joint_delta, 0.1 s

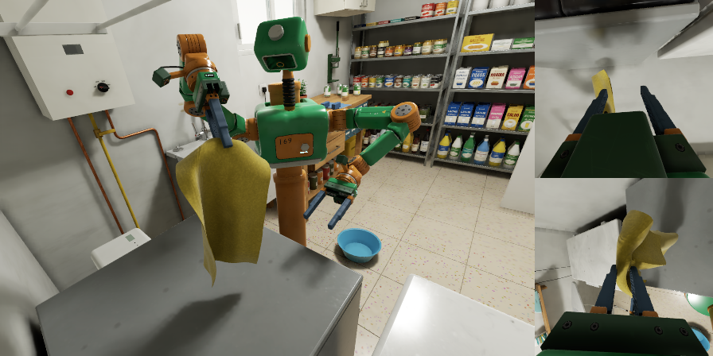R joints -43 146 83 54 110 -88 -96, 492 -188 356, 60 23 -77, -65 -42 -63, 22. L joints 106 44 -136 125 -35 -36 -51, 443 11 114, 68 -69 -27, 71 70 -1, 61. Torso joints 755. Camera 951 -117 510, -89 1 -46, 6 99 -9

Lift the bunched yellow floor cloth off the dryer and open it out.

R500500500500500500500491
